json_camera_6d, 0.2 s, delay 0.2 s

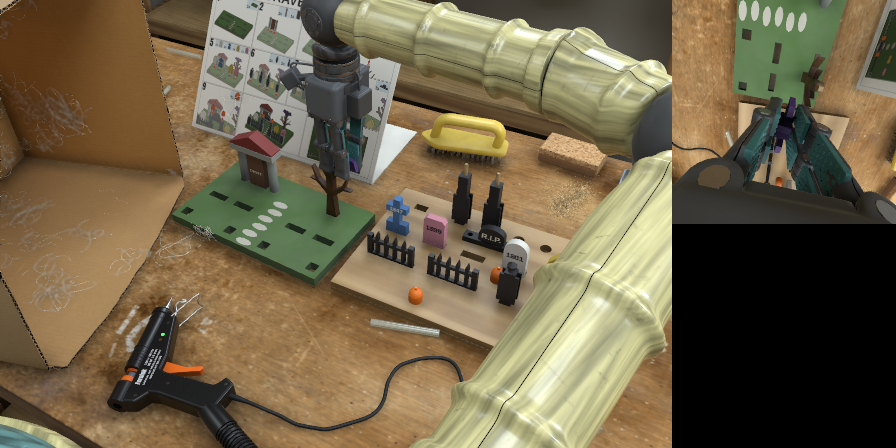R 7 -97 1038, 4 76 65, 63 -53 57, 17. Base. Camera 782, -4 -75 -66
{"arm": {"position": [0.007, -0.097, 1.038], "rotation": [-0.778, -0.387, 0.496, 0.627, -0.525, 0.575], "gripper": 0.017}, "base": [0.000, 0.000, 0.000]}

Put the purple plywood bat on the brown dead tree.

{"arm": {"position": [-0.011, -0.138, 1.070], "rotation": [-0.830, -0.340, 0.442, 0.556, -0.565, 0.610], "gripper": 0.010}, "base": [0.000, 0.000, 0.000]}
